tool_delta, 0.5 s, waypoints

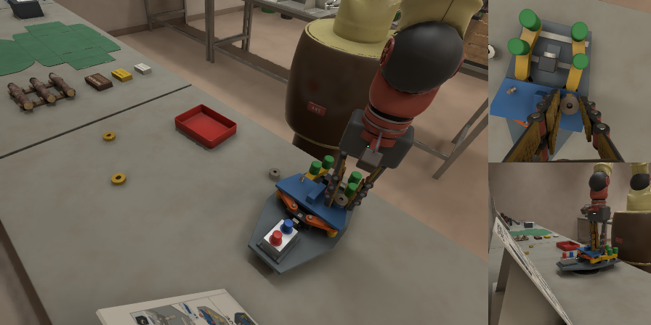R 227 390 316, 0 100 0, 88 0 -47, 28. Base. Camera 504, 6 70 71, 100 -8 0

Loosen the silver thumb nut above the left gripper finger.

R499500500500500513515
